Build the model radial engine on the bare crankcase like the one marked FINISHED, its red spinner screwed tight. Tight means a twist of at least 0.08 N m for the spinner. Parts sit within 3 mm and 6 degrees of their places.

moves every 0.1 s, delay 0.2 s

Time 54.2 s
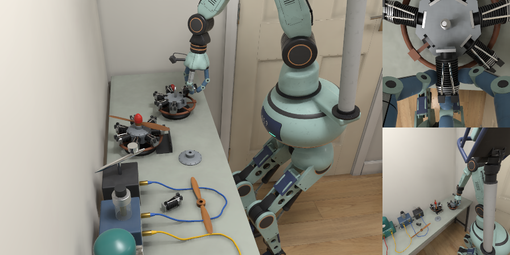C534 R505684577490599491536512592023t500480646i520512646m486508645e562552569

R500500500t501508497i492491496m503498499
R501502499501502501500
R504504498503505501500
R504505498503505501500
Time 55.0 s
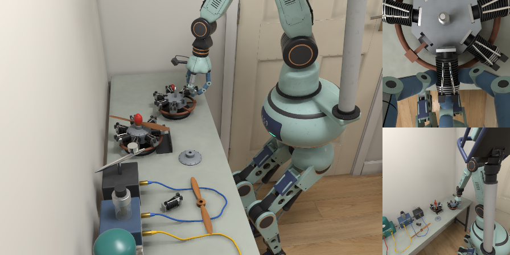C534 R506686576487599495541509591023t500480646i521512646m487508645e562552568

Rt501509496i490490494m505497497
Rt501510496i488489494m507496496
Rt501511495i488488493m508496496
Rt501512495i487488493m508495496
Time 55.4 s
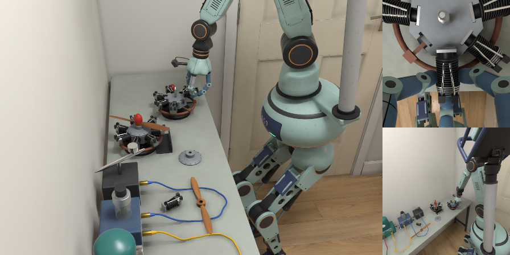C534 R506687576487599495541509591022t500481646i520512646m488508644e561553569

R500504500t501512495
R500509500t501511495
R500512500t501511496i489488494m507496496
R500512500t501510495i489489494
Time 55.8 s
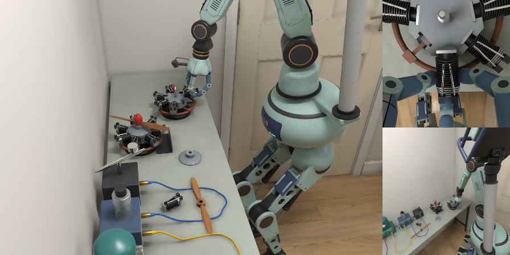C534 R506689576487599495541509591021t500481646i520512646m488507644e559553569

R500509500t501510496m506497497
Rt501509496i490490495m505497497
R500501500t501509496
Rt501509496i491490495
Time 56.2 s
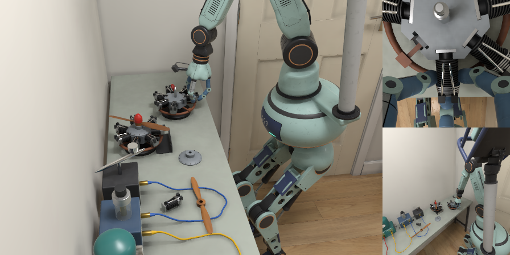C534 R506693576487599495541509591022t500481646i520512646m488508644e556555569

Rt501509496m504498498
Rt500505498i495495498m502499499
Rt500499500i499500500m500499500
Rt500498500i502501500m498501500
Rt500496500i504502500m496502500
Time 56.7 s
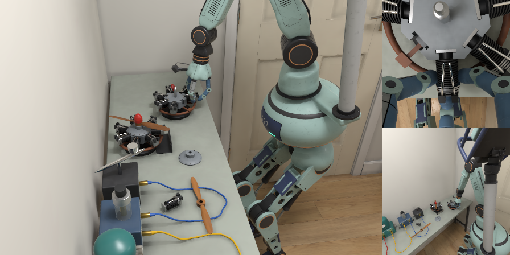C534 R506693576487599495541509591023t500480646i521512646m488508645e556555569

Rt500493500i506503500m491506501
Rt500493500i506503500m491505501
Ri501500500m492504501
hold
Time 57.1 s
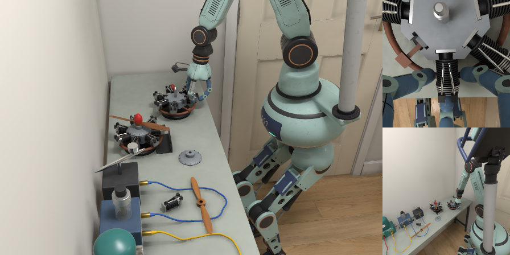C534 R506693576487599495541509591038t500473646i526515646m480512645e556555569

Ri498499500m497501501
R500499500
R501491500
R502476500
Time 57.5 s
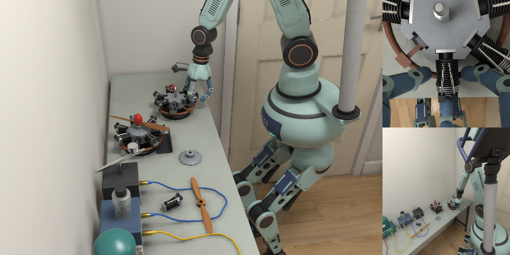C534 R506693576487599495541509591042t500471646i525515646m475514646e556555569

R501464497500499500500
R500458491501498499500
R497464477501497499500
R494478458501495499500
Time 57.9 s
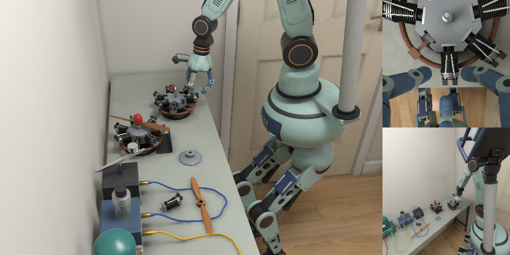C534 R507679574488599496539509591042t500471646i525515646m475514647e569550567

R492491444501494498500
R492500439501493498500
R492506438501493498500
R492508438500492499500
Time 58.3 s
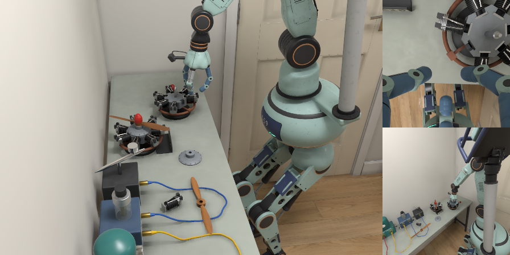C534 R504673553490599497532506595042t500471646i525515646m475514647e571549564

R492509436500492499500
R492510436500492498500
R492510436500491498500
R492510437500491498500
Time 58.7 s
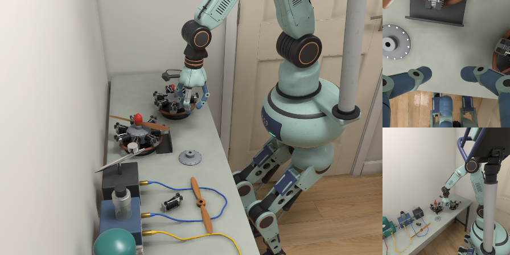C534 R500676526492600499521503598042t500471646i525515646m475514647e561554555

R492510438500491498500
R492510437500491498500
R492510436500492498500
R492511436500492498500
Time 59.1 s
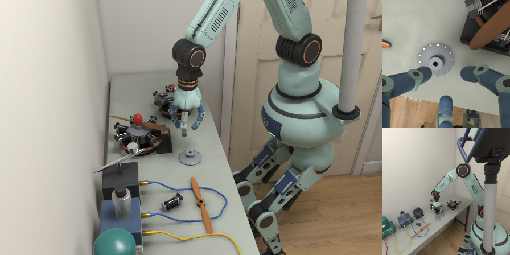C534 R497680499496600500508501600042t500471646i525515646m475514647e552563542

R492511437499492498500
R492510437499493499500
R492511439500494499500
R492513441500495499500
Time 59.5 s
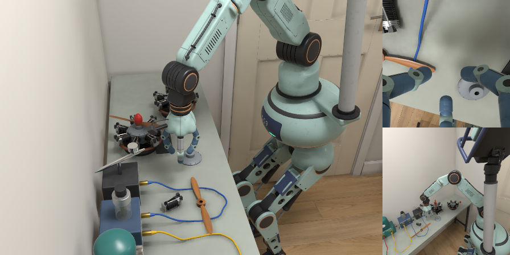C534 R493684472499600500497500600042t500471646i525515646m475514647e545576526

R494516450499496499500
R496519467499497500500
R498516482
R499508493
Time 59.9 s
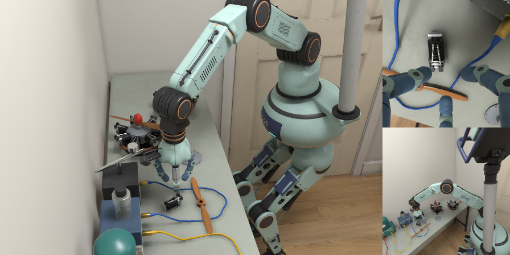C534 R491691451500600501490499600042t500471646i525515646m475514647e541593512

R499502499499500500500
hold
hold
R500508499t500498500i501501500m498501500
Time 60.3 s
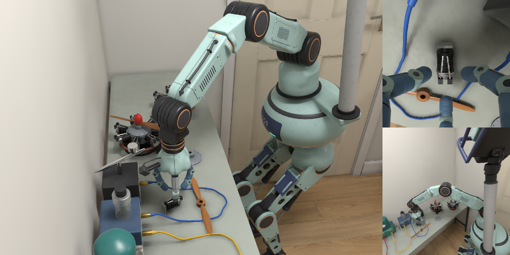C534 R490693450500600500490500599042t500471646i525515646m475514647e540595511

R500516499
R500520499m499501500
R500519499i501500500
R500515500
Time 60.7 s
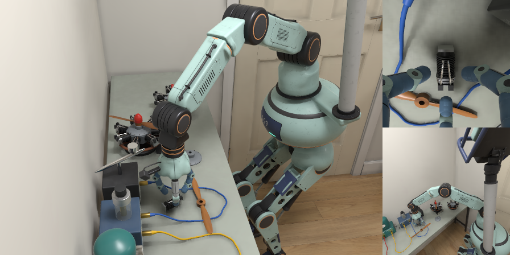C534 R490698449500600500490500599045t500469646i526515646m474515647e539598510

R500511500
hold
R500502500
hold
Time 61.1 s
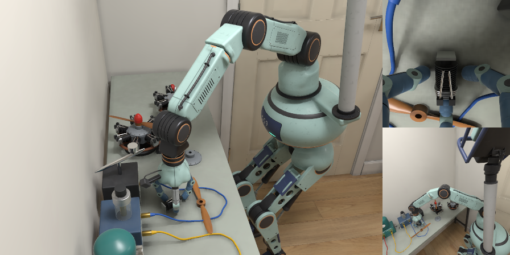C534 R490703449500600500490500599045t500469646i526515646m474515647e539600509

hold
Rt500505500i495497500m505497500
Rt500502500i499499500m502499500
Rt500505499i493496498m507496498
Rt500504500i496498500m504497500
hold
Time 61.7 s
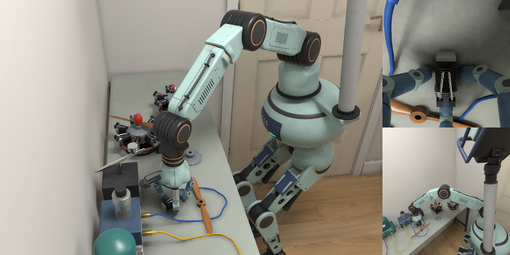C534 R490703449500600500490500599039t500472646i524514646m476514647e539600509

Rt500503501i498499501m503499501
Rt500504500i497498500m503499500
Rt500501500i499499500
Rt500504498i494496497m506496497
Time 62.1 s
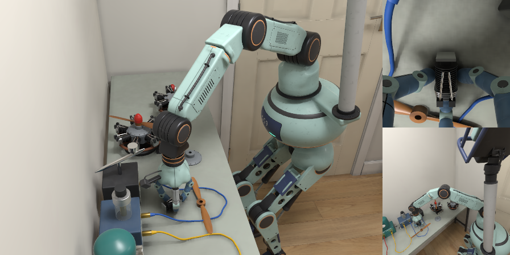C534 R490703449500600500490500599029t500477647i520512647m481511647e539600509

Rt500507497i489494495m510494495
R500497500t500509496i488493494m511493494
R500483501m510494495
R500468504500502500500i491492495m506497497
R502457516500506500500t500508497m503499499
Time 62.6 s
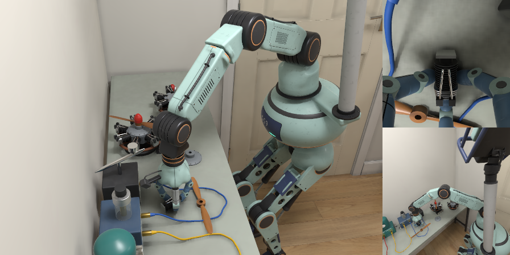C534 R490702449500600500490500599022t500478646i517512645m487507644e539599510

R503454531500511500500i493492496m504499499
R503462545500515500500t500507497i493492496
R504472555501518499500t500507497i492492496m507497497
R505483561501520499500t500508496i491491494
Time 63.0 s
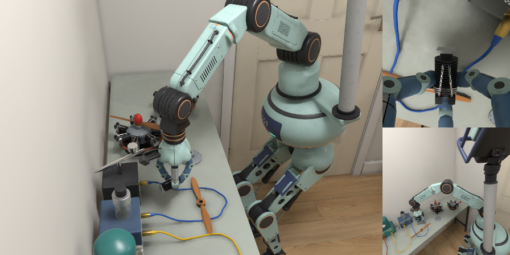C534 R491684458499600499502501600017t500481645i514509644m488507644e543582520

R505489563501522500500i491491494
R505492565501523500500i491490494m504498498
R505494564501524499500t500509496m503499499
R505495564501525499500
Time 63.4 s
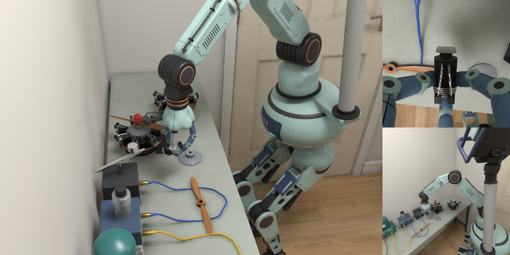C534 R493677484499600499532501595016t500481645i515509644m490505643e548567536

R505495564501525500500i492488494m502499499
R505494563501524500500
R505494564501524499500
R505495564501524499500
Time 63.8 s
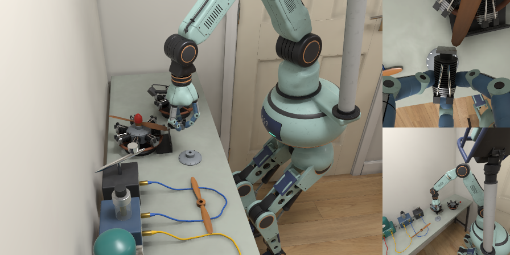C534 R496675512499600499564501577017t500480645i515510645m490506643e555558550

R505495563501522500500i492486493m501499499
R505496563501521500500
R505500563501519500500t500511495
R504512555501516499500m500500501
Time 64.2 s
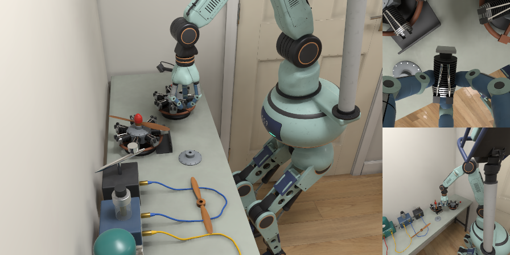C534 R498672539500600499586501551017t500480645i515509645m490505643e562553560

R503523544501512499500
R502528526502508500500i491485492
R501525510502504500500
R500516502
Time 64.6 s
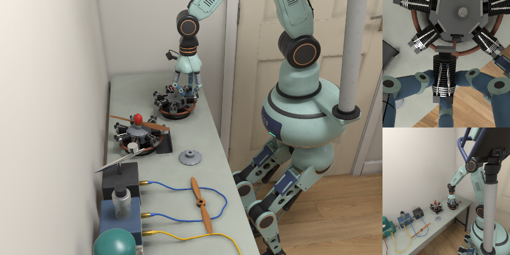C534 R500679561500600499595500531018t500480645i516509645m489506644e559554564

Rt501508496i494489494m498501500
R500500500500500501500t501507497i494491496m496502501
Rt501508496
Rt500506498i495495498m502499498
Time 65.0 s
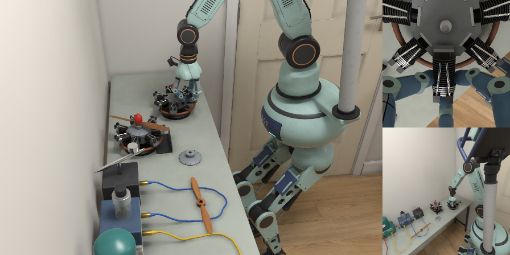C534 R500684562500600500596500529019t500479645i517509645m488506644e556555564

R500501500t500504499i496496498m502499499
R503503498502500502500
R506505496504499504500
R505505497
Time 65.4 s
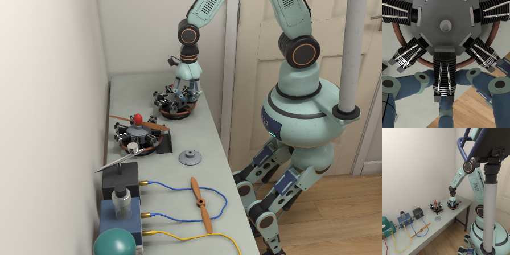C534 R500684562499600500596501529021t500479646i517510645m488507644e557555564

R502505499
R500505500
R499505500
Rt500505497i496493497m499501500
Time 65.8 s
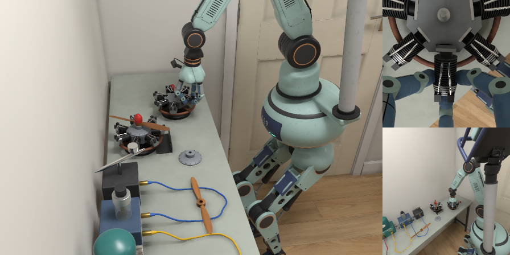C534 R502687561496600504595503530021t500478646i517511646m488507644e556555563

R500501500t500507497i494491496m502500499
Rt500508496i493490495m504498497
Ri493490496
R500500500
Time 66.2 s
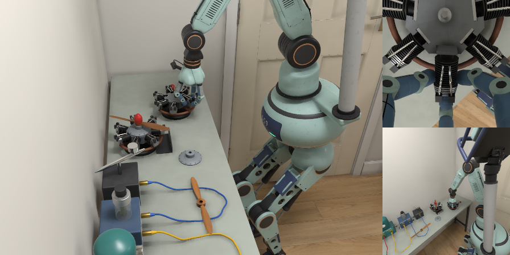C534 R502688561496600504595503530022t500478646i518511646m487507644e556555563

R500496501498500498500
R500493501496500496500
R499494500
Rm501499500
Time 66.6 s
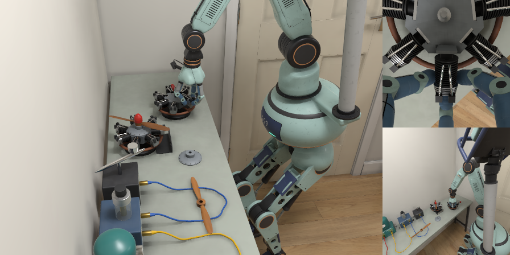C534 R502686561498600502595502530021t500478645i518511646m489507643e556555563

hold
hold
R500501499502499501500
R499501499503499502500
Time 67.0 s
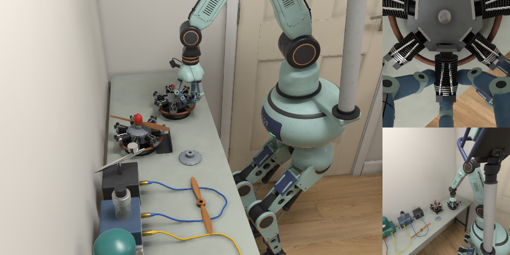C534 R502685561500600500595500530021t500478645i518511646m489507643e556555564

R500502499502499502500
R500503499501500501500
R500504500
R500504500
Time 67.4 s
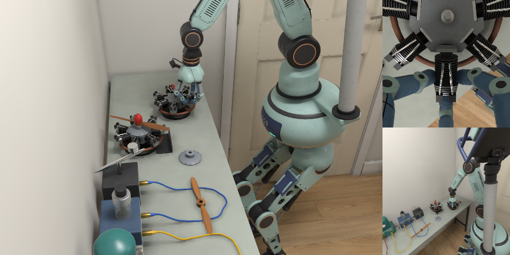C534 R502686561497600503595502531021t500478645i518511646m489506643e556555563

R500503500
hold
hold
Ri493489495
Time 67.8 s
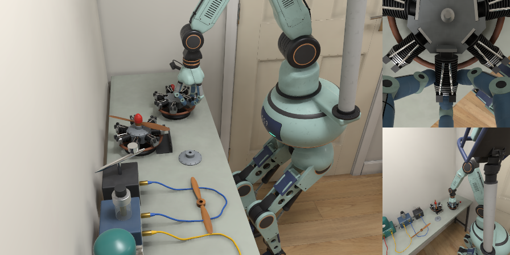C534 R501688561497600503595502531021t500478645i518511646m489506643e555555563

R500501500
R500505500
R501510500
R500512500
R500511500
R500506500
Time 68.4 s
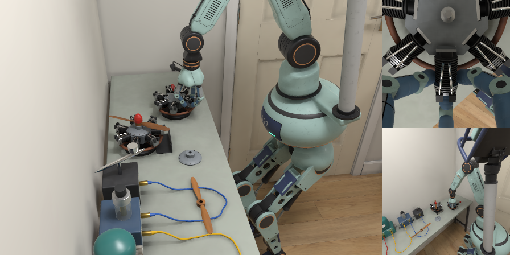C534 R502690561497600503595501531021t500478645i518510646m489506643e553557562

hold
hold
Rt500506498i494493497m501499500
Rt500502499i498497499m500499500
Rt500499500i501500500m499501500
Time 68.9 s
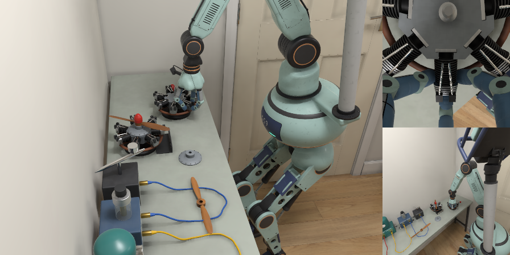C534 R502693561497600503595502531021t500478645i518510646m489506643e551558562

Rt500497500i503501500m497502500
Rt500496500i504502500m496503500
hold
Ri503502500m494504501
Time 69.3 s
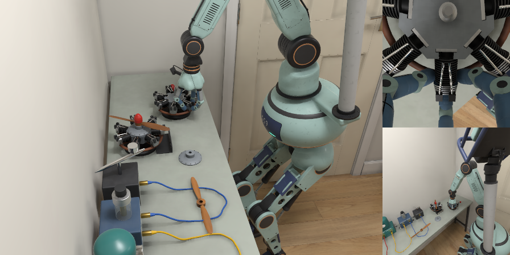C534 R502693561497600503595502531026t500475646i520512646m487507643e551558562

Rm493504502
Rt500499500i502501500m493504502
Rt500499501m495503502
R500497500t500499501
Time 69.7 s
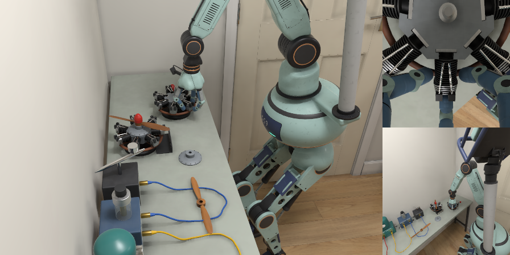C534 R502693561497600503595502531036t500473646i523514646m480511645e551558562

R501485499m498501501
R501474497500499500500
R501471489500496500500m499501500
R500475479500493499500
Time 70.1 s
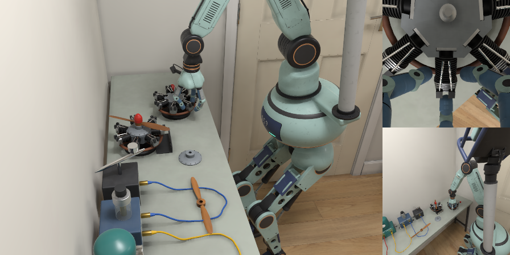C534 R502688560497600503595502531040t500472647i524514646m476514646e556555563

R499486464500489499500
R498496451500485499500
R498503443499481498500
R498506442498479498500
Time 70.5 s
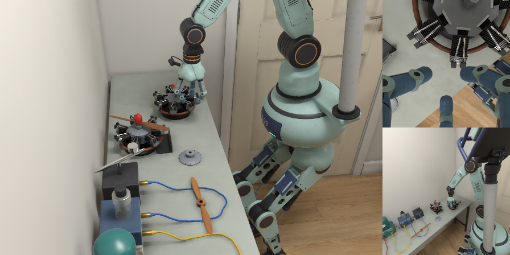C534 R502680548497600503590501543041t500472647i524514646m476514646e560554559

R498508442498479498500
R499509443498480499500
R499512443498482499500
R499514448498485499500
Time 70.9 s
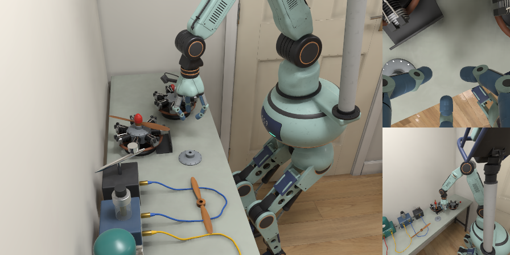C534 R501682523499600502573499568041t500472647i524514646m475514646e554558550

R499517460499489499500
R499518475499494500500
R499513489
hold
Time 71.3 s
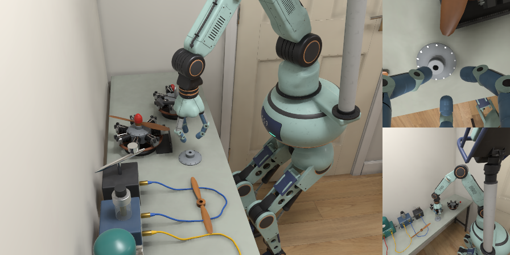C534 R500688504500600501558499581041t500472647i524514646m475514646e548565540

hold
hold
R501508499t500497500i502502500m498501500
R502516499
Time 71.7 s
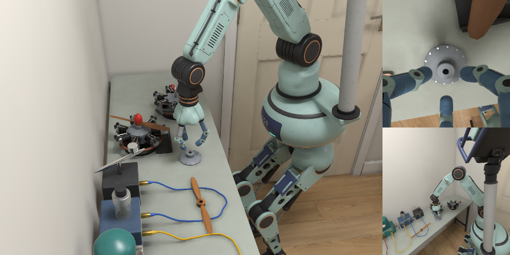C534 R500691502500600500558500582041t500472647i524514646m475514646e548566540

R502520500t500498500
R501519500
R500515500
R500511500
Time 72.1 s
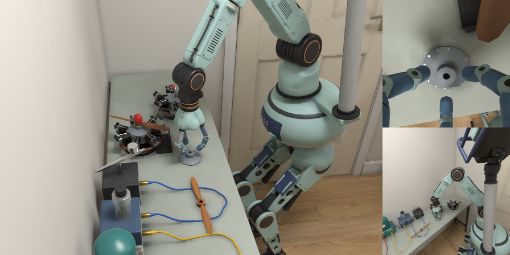C534 R501697502500600500558500582045t500469647i526516646m474515646e545569537

R500506500
hold
hold
hold
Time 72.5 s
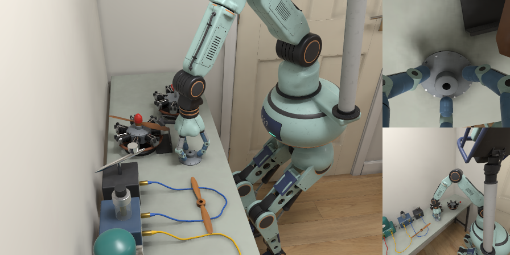C534 R501701502500600500558500582046t500469647i526516646m474515646e543571536

Rt500512500i491494500m510494500
hold
Rt500503500i498499500m501499500
Rt500505498i494496498m507496497
Rt500509496i488493495m512493494
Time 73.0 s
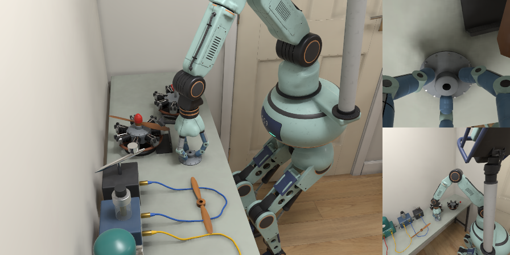C534 R501701502500600500558500582028t500479647i520511646m481511647e543571536

Rt500514494i483490492m518490492
Rm515491493
hold
R500492502
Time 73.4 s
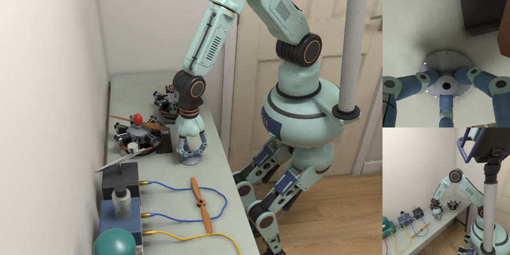C534 R501701502500600500558500582024t500480646i518510646m483510645e543571536

R499478506
R497468518500499500500
R494465534500497500500
R490466546500495500500
